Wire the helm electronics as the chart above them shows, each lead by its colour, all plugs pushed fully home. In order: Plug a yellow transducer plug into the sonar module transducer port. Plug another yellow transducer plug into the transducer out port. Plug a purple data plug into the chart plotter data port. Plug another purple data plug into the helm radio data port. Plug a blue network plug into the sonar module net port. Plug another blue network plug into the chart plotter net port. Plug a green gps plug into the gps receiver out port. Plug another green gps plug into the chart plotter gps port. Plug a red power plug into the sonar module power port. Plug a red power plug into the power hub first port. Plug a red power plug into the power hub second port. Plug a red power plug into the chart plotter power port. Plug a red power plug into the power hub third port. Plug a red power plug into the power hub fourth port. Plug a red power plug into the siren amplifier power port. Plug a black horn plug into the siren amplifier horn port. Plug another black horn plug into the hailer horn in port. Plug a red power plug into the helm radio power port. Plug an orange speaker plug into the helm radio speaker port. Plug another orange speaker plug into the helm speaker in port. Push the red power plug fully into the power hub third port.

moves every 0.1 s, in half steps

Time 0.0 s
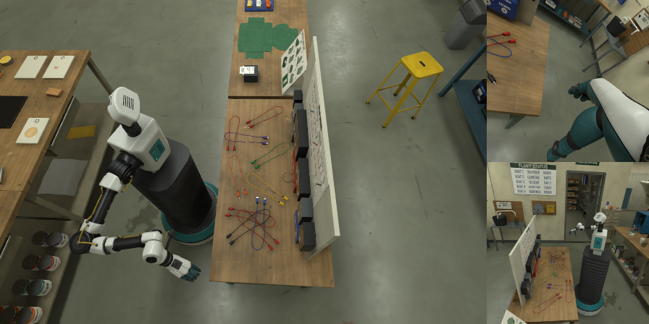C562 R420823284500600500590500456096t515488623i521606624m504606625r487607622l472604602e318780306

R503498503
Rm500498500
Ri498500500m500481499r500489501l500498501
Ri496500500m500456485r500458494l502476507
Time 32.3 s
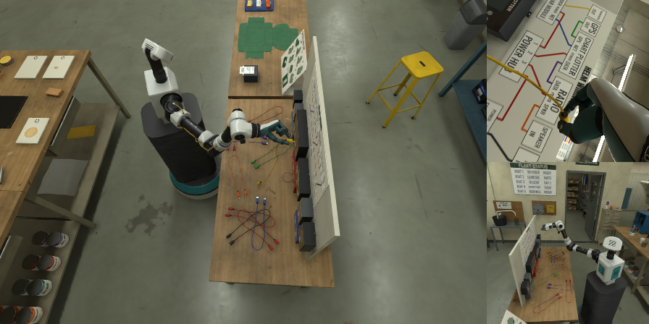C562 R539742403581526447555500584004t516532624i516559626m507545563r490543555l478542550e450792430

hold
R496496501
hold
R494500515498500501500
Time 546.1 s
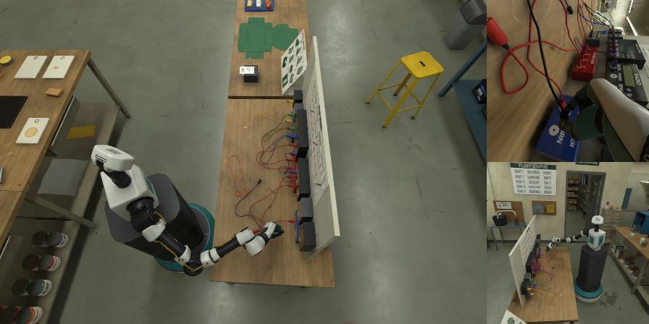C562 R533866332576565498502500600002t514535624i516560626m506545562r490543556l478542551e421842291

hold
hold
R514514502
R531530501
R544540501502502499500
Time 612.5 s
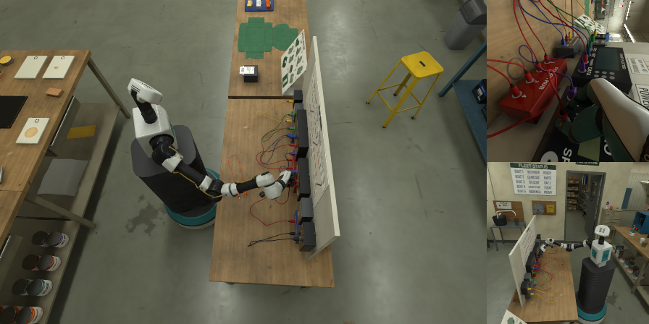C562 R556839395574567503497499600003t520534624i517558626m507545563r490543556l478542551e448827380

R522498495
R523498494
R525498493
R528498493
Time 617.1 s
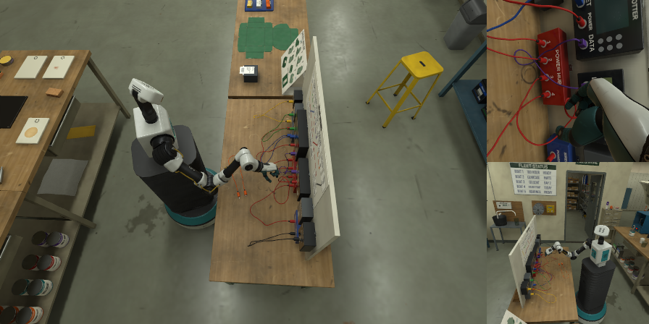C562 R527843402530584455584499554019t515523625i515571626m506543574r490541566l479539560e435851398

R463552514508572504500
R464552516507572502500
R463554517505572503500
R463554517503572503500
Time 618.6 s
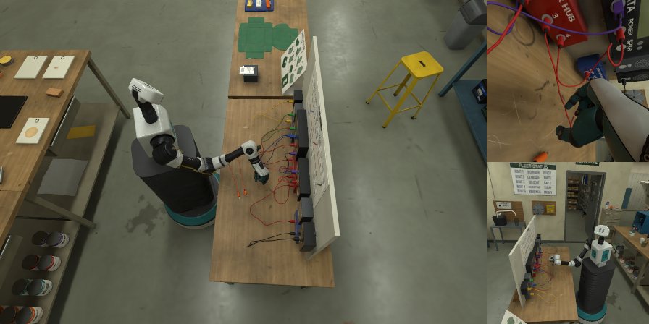C562 R509867409477587455587498451019t515523625i515571626m506543574r490541566l479539560e428857431

B497497503
B493494508
B488490514
B483487519
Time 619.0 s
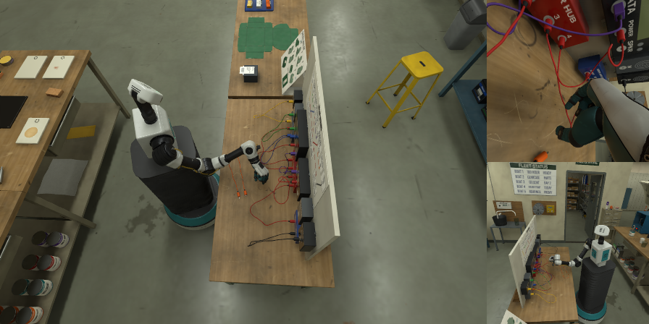C562 R509867409478587455588498453019t515523625i515571626m506543574r490541566l479539560e426857430

R497496500 B478483524
B474480528
B470477532
B466474537
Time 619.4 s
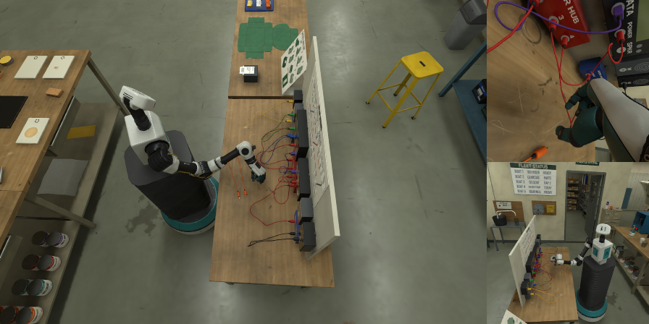C562 R505867410482587453592498460019t515523625i515571626m506543574r490541566l479539560e421857424

B464471541
B461468544
B458466546
B457465548
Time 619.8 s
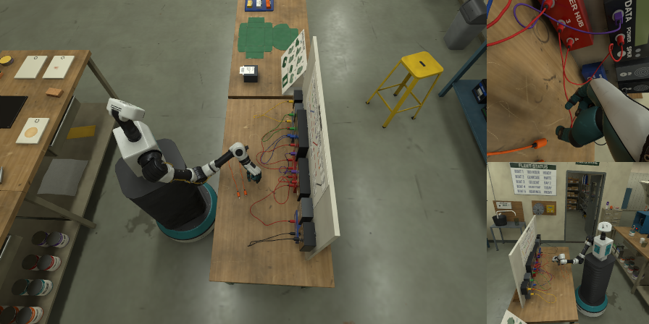C562 R499867410488587451596498472019t515523625i515571626m506543574r490541566l479539560e414857414

B455464550
B454463551
B453462552
B454462552
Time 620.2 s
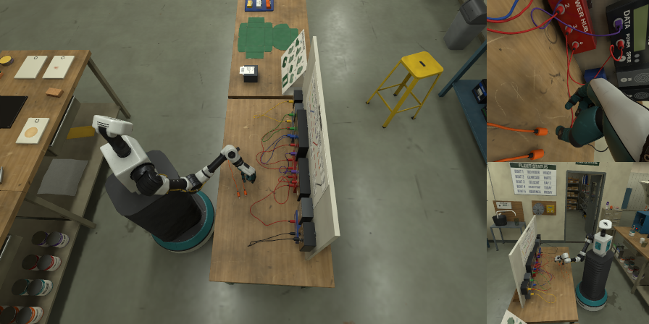C562 R491867410495586450599498486019t515523625i515571626m506543574r490541566l479539560e407857401

B455463550
B456464549
B457465548
B460467545
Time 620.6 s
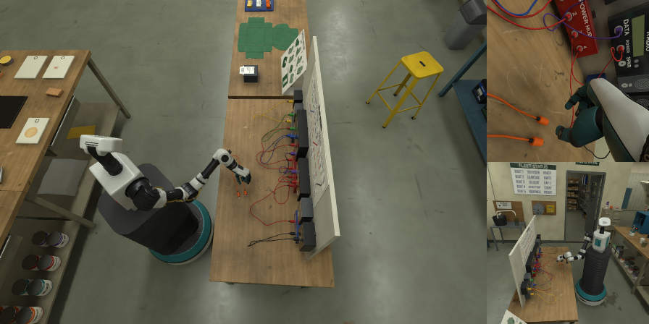C562 R484867407502587450600498500019t515523625i515571626m506543574r490541566l479539560e402857388

B462469543
B464472540
B468475536
B471477531
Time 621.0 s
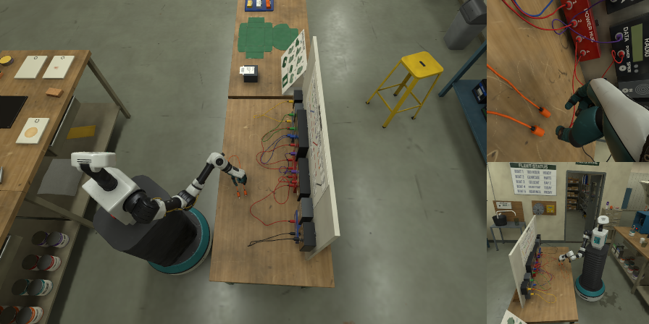C562 R479867405508587451599498511019t515523625i515571626m506543574r490541566l479539560e399857376

B476481527
B480485522
B484488517
B489492512
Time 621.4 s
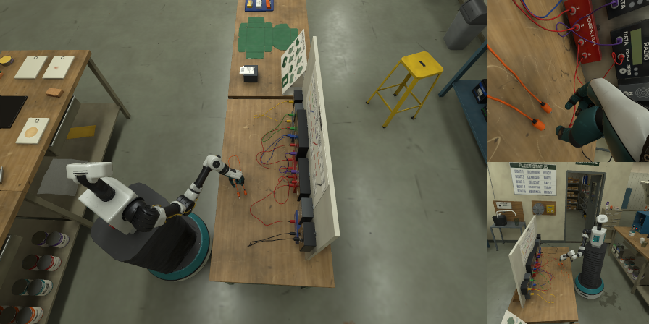C562 R476867404511587451598498517019t515523625i515571626m506543574r490541566l479539560e398857370

B494496507
hold
hold
hold
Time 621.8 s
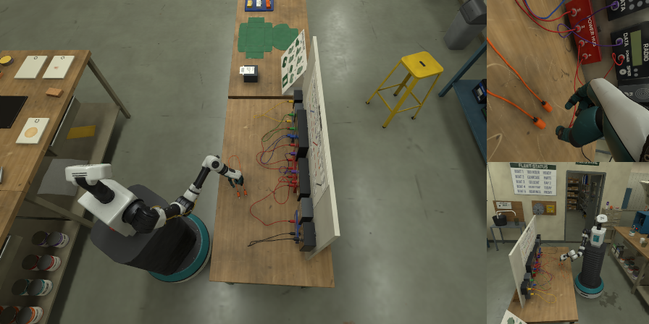C562 R475867404511587451598498519019t515523625i515571626m506543574r490541566l479539560e398857369

hold
hold
hold
hold
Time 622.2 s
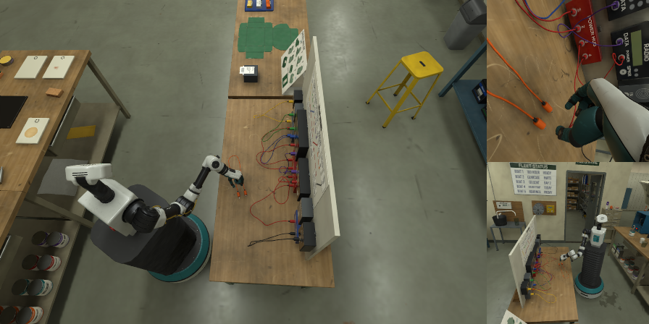C562 R475867404511587451598498519019t515523625i515571626m506543574r490541566l479539560e398857369

hold
R498514494486498498500
R497532487471498495500
R496548483459498494500
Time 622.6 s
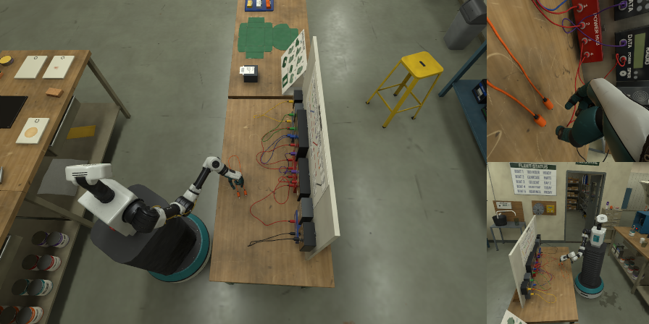C562 R475870402513582444598499520019t515523625i515571626m506543574r490541566l479539560e397857368

R498552481458496493500
R497550484465496495500
R497542487476498496500
R498530494
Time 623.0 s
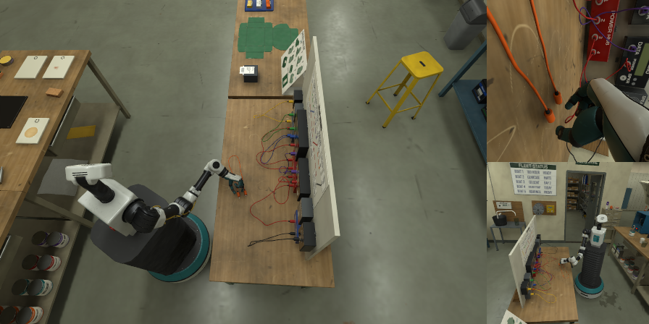C562 R475879399517565426598500522019t515523625i515571626m506543574r490541566l479539560e395858368

R497528497
R499522498
R499522498
R497516500
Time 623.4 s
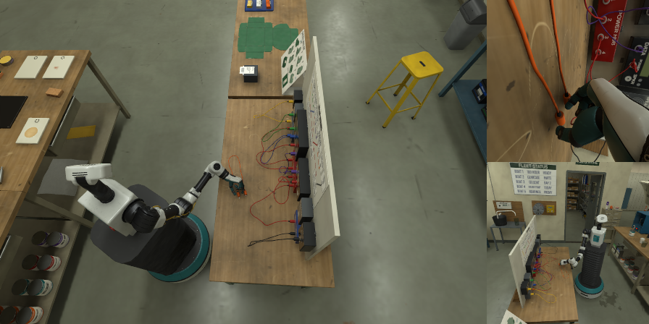C562 R475886398517564425598500522019t515523625i515571626m506543574r490541566l479539560e395859367

R497512500
hold
hold
hold
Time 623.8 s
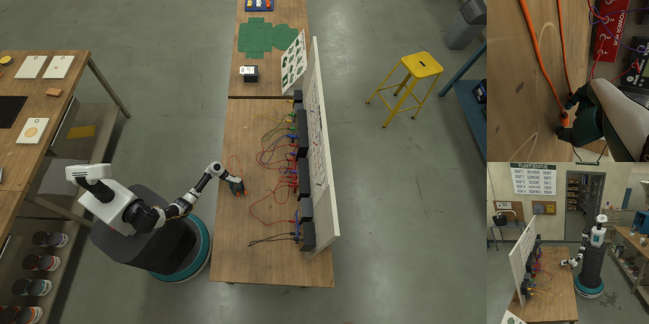C562 R475887398517564425598500522019t515523625i515571626m506543574r490541566l479539560e395859367

hold
Rt500506500i500494500
hold
Rt500506500i500494500
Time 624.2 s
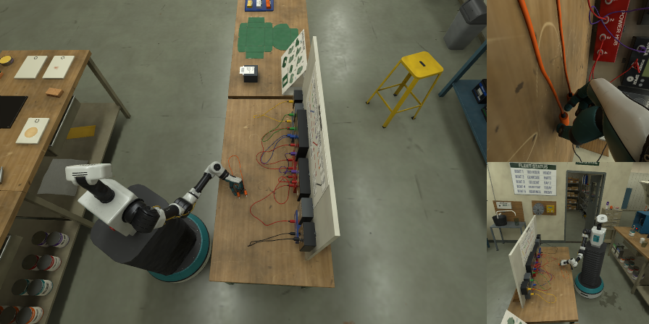C562 R475887398517564425598500522012t515528625i515566626m506543574r490541566l479539560e395859367

Rt500506500i500494500
Rt500505500i500494500
Rt500506500i500494500
Rt500504500i501493500
